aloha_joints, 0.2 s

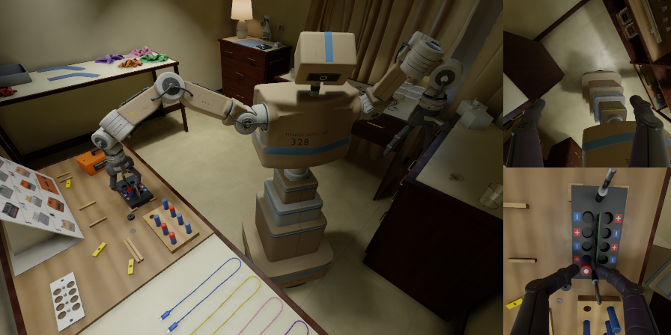R joints 11 124 -63 70 -48 49 -53, 98 -749 883, -1 1 -100, -50 86 1, 24, tips 0 -20 145, 0 20 147. L joints 160 2 -133 77 -83 72 -129, 371 173 1113, 0 0 -100, 0 -100 0, 126, tips 0 75 146, 0 -74 147. Torso joints 380. Base. Camera 867 -479 1556, -74 21 -64, 25 97 2
[2.791, 0.028, -2.321, 1.335, -1.455, 1.252, -2.250, 1.00, 0.000, 0.075, 0.146, 0.000, -0.074, 0.147, 0.193, 2.164, -1.096, 1.230, -0.845, 0.851, -0.927, 0.19, 0.000, -0.020, 0.145, 0.000, 0.020, 0.147, 0.380, 0.000, 0.000, 0.000]

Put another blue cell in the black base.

[2.790, 0.029, -2.321, 1.336, -1.455, 1.251, -2.250, 1.00, 0.000, 0.075, 0.146, 0.000, -0.074, 0.147, 0.169, 2.226, -1.070, 1.242, -0.867, 0.901, -0.930, 0.19, 0.000, -0.020, 0.146, 0.000, 0.019, 0.147, 0.380, 0.000, 0.000, 0.000]
